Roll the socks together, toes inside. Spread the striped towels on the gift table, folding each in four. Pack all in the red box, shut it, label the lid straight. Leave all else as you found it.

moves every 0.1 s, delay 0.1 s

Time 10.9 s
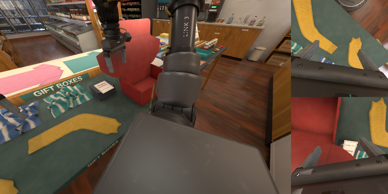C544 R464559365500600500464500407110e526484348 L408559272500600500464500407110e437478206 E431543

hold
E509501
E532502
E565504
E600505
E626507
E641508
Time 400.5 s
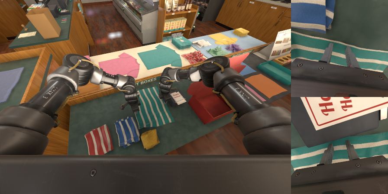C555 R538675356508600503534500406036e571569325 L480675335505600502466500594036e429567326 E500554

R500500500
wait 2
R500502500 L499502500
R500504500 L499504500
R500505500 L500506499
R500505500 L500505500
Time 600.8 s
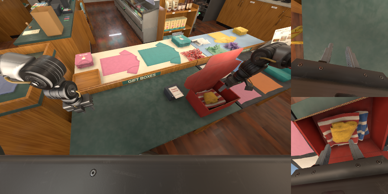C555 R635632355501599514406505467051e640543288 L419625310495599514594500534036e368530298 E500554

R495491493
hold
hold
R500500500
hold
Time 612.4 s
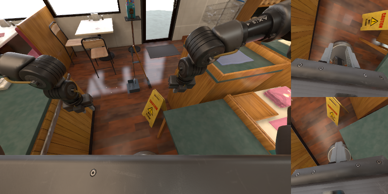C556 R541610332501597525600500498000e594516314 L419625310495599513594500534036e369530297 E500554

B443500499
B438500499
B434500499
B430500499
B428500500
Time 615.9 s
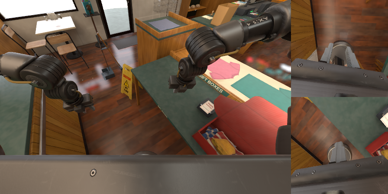C555 R541610332501597525600500499000e592516317 L420625310495599513594500534036e367530295 E500554

B492501418
L500499500 B492501416
B491501415
B491501413
B491501412
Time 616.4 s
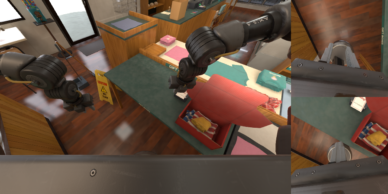C556 R541610332501597525600500499000e592516318 L420625310495599513594500534036e366530294 E500554

R501499499 B491501412
B491501413
B492501415
B492501415
B492501420
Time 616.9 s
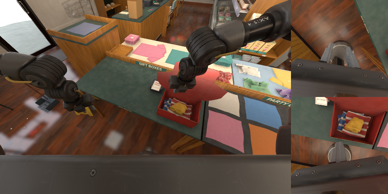C555 R541610332501597525600500499000e592516318 L420625310495599513594500534036e366530294 E500554

B492501424
B493501428
B493501433
R499500500 B494501438
B495501443
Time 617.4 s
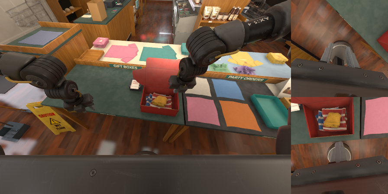C555 R541610332501597525600500499000e592516317 L420625310495599513594500534036e367530295 E500554

L499500499 B495500450
R499500500 B496500457
B496500464
B497500471
R499500500 B498500479
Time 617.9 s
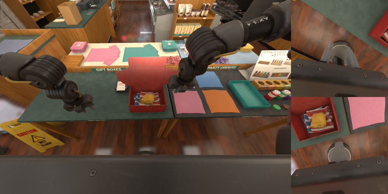C555 R541610332501597525600500499000e594516315 L419625310495599514594500534036e368530298 E500554

B499500487
R498500501 L499501500 B500500494
hold
hold
hold
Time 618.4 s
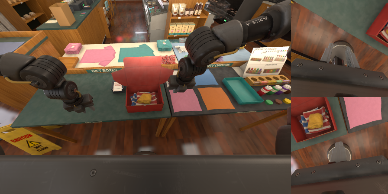C555 R540610332501597525600500499000e594516315 L419625310495599514594500534036e368530298 E500554

L500499499
hold
hold
hold
R497496503 L500497506500504499500
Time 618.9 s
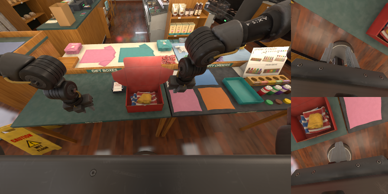C555 R540610332501597525600500499000e594516315 L419625310495599514594500534036e368530298 E500554

R494491506501500500500 L500494512499508499500
R491485509502499500500 L500490519499513498500
R489482511502499500500 L501489523499516497500
R488480514502499500500 L501488526499518496500
R488481515503499500500e488482495 L501489526498518497500
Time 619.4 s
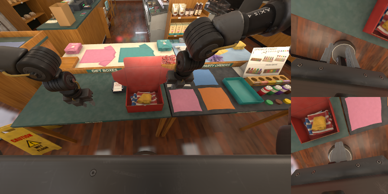C555 R537604336500596527600500499000e592513314 L420621318501599512599497515036e365530294 E500554

R488482516e486478493 L501489526498518497500
R488482516503499500500e486481494 L502490526499518497500
R488483517e488488496 L501490526499518497500
R488484517502499500500 L501491526499518497500
R488486518502499500500 L502492526499518497500
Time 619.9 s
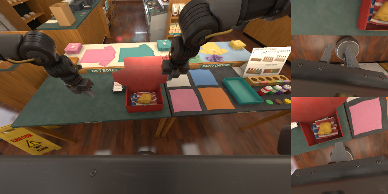C555 R531595344500595531600500501000e586505312 L420616331509599508598492485036e365529294 E500554

R488487518503499500500 L502493526499519497500
R488489518503499501500 L502494525499519497500e511495510
R488489519503499501500 L501495525498518497500e514493512
R488491520 L502496525499518497500
R488493520502500500500 L502497525499518497500
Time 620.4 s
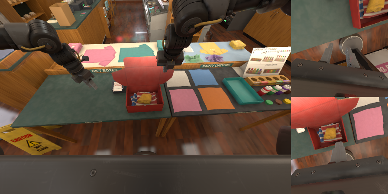C555 R525589353499594535600500503000e581503312 L421613344516599501588486455036e370527298 E500554

R488495520503499500500 L502499526500518497500
R488496520503499500500 L501500526502517496500
R488497521503499500500 L503500526505517496500
R488498522 L504500526506517495500
R487498522503499500500 L506500527507516495500
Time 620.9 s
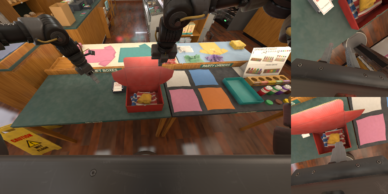C555 R519587362499592538600500504000e574504314 L422612355521598498572483432036e377527304 E500554

R487497523 L506501527507516495500
R487497525503500500500 L508501527507517496500
R488498525503500500500 L509502526507516496500
R488499526503499500500 L510502527507516495500
R488498526 L511503527507516495500
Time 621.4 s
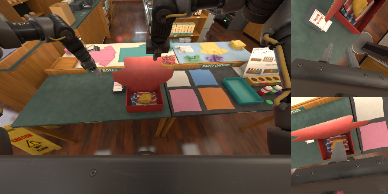C555 R512586376498591542600500504000e565507316 L426613370530595502545487412036e385529310 E500554

R488498527502499501500 L511504526507517495500
R488499527503499501500 L512505526507517495500
R488499528503499500500 L512505526507516495500
R488498528503500500500 L513506525507515495500
R490499523502500500500 L510505521506513496500
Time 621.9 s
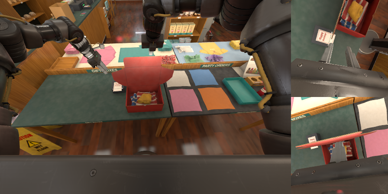C555 R506585389497589545600500506000e555511318 L431615383539592502517495402036e396533317 E500554

R493499516502500500500 L507504515504509497500
R497499508 L504501508503505499500
hold
hold
hold
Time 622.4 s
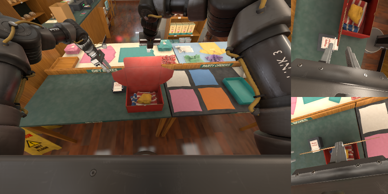C555 R504585395497588547600500506000e547515318 L434617388542591502506500400036e403537321 E500554

hold
R499502506 L501505501
R499504512499500500500 L504509502
R498508516 L507515502
R499510516499499500500 L508517502500499500500
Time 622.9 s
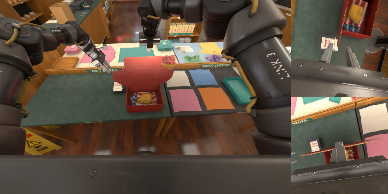C555 R504586398497589546600500506000e546517319 L435619389542591503506500400036e403538321 E500554

R499514511499499500500 L509519501
R500516506499500500500 L509518501
R500519501499500500500 L509517501
R501520500499500500500 L508517500500500500500
R500519500 L506514500
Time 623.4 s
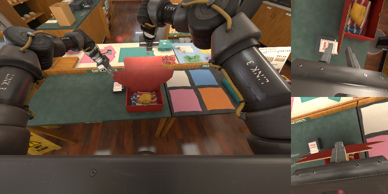C555 R503594402497590544600500507000e540524320 L439628389542591503507500400036e406544323 E500554

R500514500 L505510500
R500507500
L501501499
hold
hold
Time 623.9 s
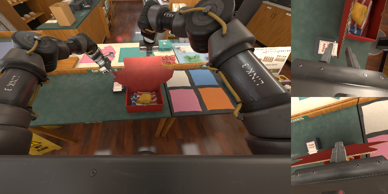C555 R503599402497590544600500507000e541527321 L441631389542591503507500400036e408547323 E500554

R500500500
L500500500500500500495
hold
L500500500500500500495
L500500500500500500495
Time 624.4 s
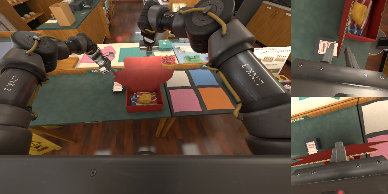C555 R503599402497590544600500507000e541527321 L440631389542591503507500400029e408547323 E500554

L500500500500500500495
L500500500500500500495
L500500500500500500495
L500500500500500500495
L500499499500500500495
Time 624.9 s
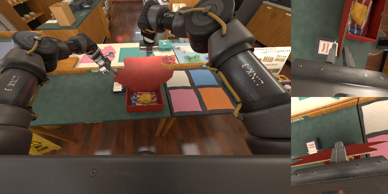C555 R503599402497590544600500507000e541527321 L440631389542591503507500400019e408547323 E500554

L501499499500500500495
L500499500500500500496
L500500500500500500497
hold
L501500500500500500497
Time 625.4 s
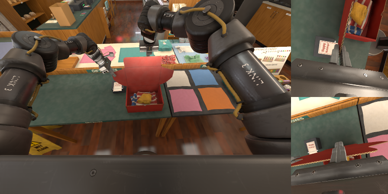C555 R503599402497590544600500507000e540527321 L440631389542591503507500400006e408547323 E500554

hold
hold
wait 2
L500500499500500500505
hold
hold
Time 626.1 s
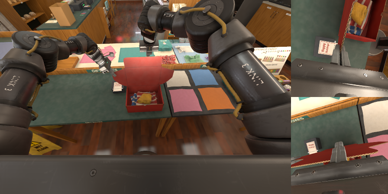C555 R503599402497590544600500507000e541527321 L441631389542591503507500400003e408547323 E500554

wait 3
R501500495
R501500490
R501499485499500500500
R501499483
R501499481499500500500
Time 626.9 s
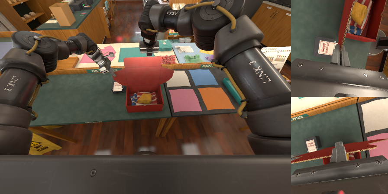C555 R503599398497590543600500507000e544525321 L440631389542591503507500400003e408547323 E500554

R501499481499500500500
R501500482
R502501483498500500500
R502505483
R502509483497500500500
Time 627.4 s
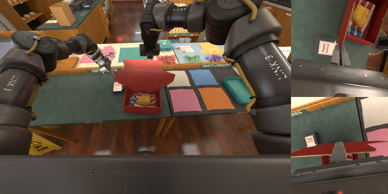C555 R504599389497591542600500507000e551521321 L441631389542591503506501400003e407547323 E500554

R501513484496500500500
R501517486496500499500
R501520489496500499500
R502525491495500499500
R502530493494500499500
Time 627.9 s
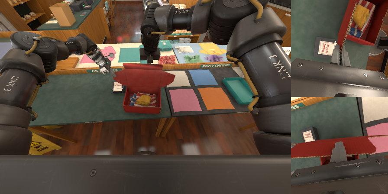C555 R504602383497592539600500506000e554521323 L441632390542591504506502400004e407547324 E500554

R501528496495499500500 L500499502498499500505
R500525495496499500500
R500525494496500500500 L500499499498499501505
R500521495497500499500 L500499499498499501505
R500513498 L500499500498499501505
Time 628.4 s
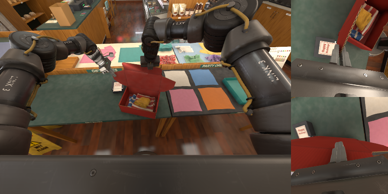C555 R505613380498595532600500506000e553528324 L440631389543590503506501400005e406547323 E500554

R500511499499499500500
hold
hold
hold
hold
hold
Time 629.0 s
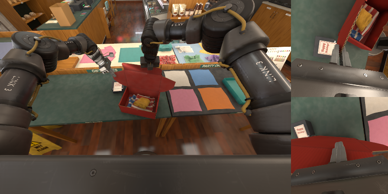C555 R505614380498595531600500506000e553529324 L440631390542591503506500400005e408547324 E500554

hold
R500504504
R499499507
R499491511
R499482513 L500500501500500500500
R500476513 L500500499500500500505
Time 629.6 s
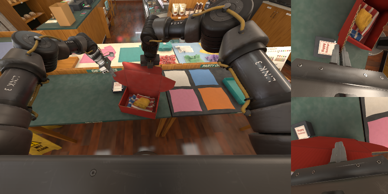C556 R505612382498595531600500507000e551528323 L441631389542591502506500400005e408547323 E500554

R502473511
R503474507500500500500 L499500499500499500505
R505475505
R505475502499500500500 L500500501500499500505
R506474500498500500500
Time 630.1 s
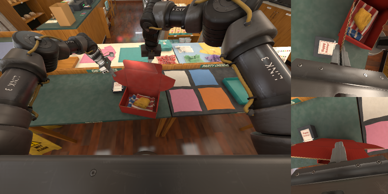C555 R506599387498595531600500507000e549523321 L440631389542591502506500400003e408547323 E500554

R506473499
R506475498498500500500
R506479498
R505486498
R503492500
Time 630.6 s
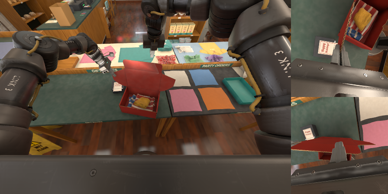C555 R509587386498596528600500507000e550516319 L441631389542591502506500400003e408547323 E500554

hold
hold
hold
R504500497498504502536
R508498494496508504500e511496499
R513497491495512507500
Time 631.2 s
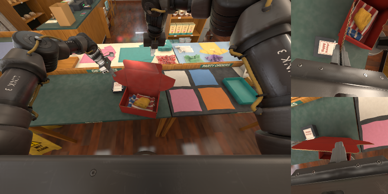C555 R510586386497596527600501506000e550515319 L441631389542591502506500400003e408547323 E500554

R515497490494514509500
R516497489493516510500
R515498490492516510500
R514498490492516510500e529499499
R513498490492516511500e530499499
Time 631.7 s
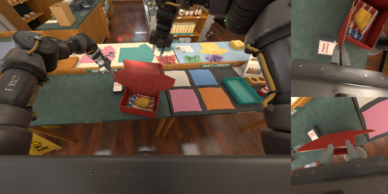C555 R516585381489598519597515481036e562514319 L440631389542591502506500400003e408547323 E500554

R513498490493516510500e530501499
R512499491493516510500
R512499492493516510500
R511499493492516511500
R509499493492516511500
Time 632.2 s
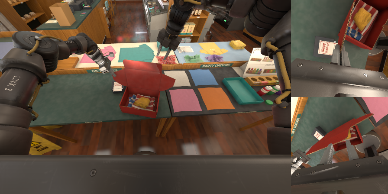C555 R523584377476596512584527452036e577515319 L440631389542591502506500400003e408547323 E500554

R508500494492516510500
R507499495493516510500
R506499496493516510500
R506500496493516510500
R506501497493516510500
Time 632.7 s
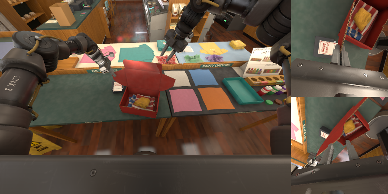C555 R526584374462592508562532428036e591522318 L440631389542591502506500400003e408547323 E500554

R505502497493516511500
R505502497493516511500
R505503497493516511500
R505503497493516510500
R504504498492516510500
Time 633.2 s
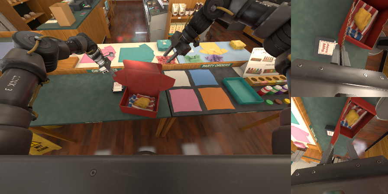C555 R529584372448585510533531411036e603530316 L440631389542591502506500400003e408547323 E500554

R504504499493516510500
R504506499493516511500
R503506499493516511500
R502506499493515510500
R501505500493515510500
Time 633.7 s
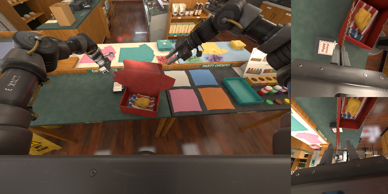C555 R531587372439577516505523403036e613541313 L440631389542591502506500400003e408547323 E500554

R501505501494513508500
R501504500496509506500
hold
hold
R499499500500500500500
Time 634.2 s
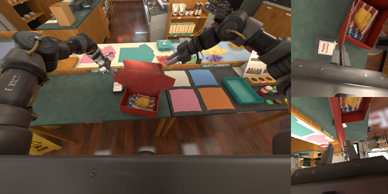C555 R531589372433571522482513403036e619549310 L440631389542591502506500400003e408547323 E500554

hold
R500500500
R498502502
R494507504501500500500
R489512507
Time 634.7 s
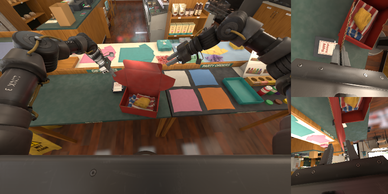C555 R531589372433570522481513403036e618549310 L440631389542591502506500400003e408547323 E500554

R484517509502499500500
R481520510
R480522510
R480521509
R480521507
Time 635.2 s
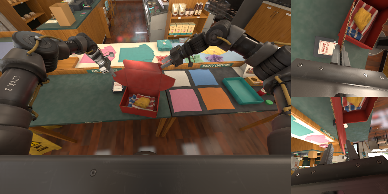C555 R524597376432570523482515403036e612553314 L440631389542591502506500400003e408547323 E500554

R482518505
R486514503
R491509502
hold
hold
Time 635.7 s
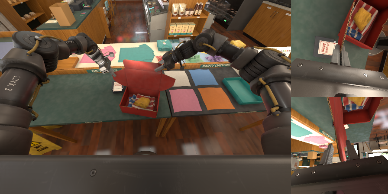C555 R516606379432570523482515403036e605558317 L441631389542591502506500400003e408547323 E500554

hold
R500500500500500500464 L500500500500499500490
hold
hold
hold
hold
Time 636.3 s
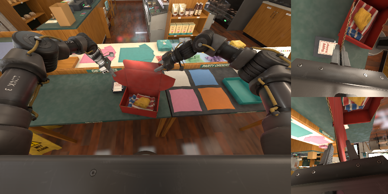C555 R515606379432570523482515403036e605558318 L440631389542591502506500400002e408547323 E500554

hold
hold
hold
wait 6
R501499502500499500500
R501499505500497500500
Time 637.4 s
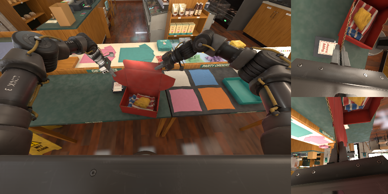C555 R515606379432570523482515403002e605558318 L440631389542591502506500400002e408547323 E500554

R502500509500495500500
R502500511500495500500
R502500511500494500500
R501500512500494500500
R501500512499494500500
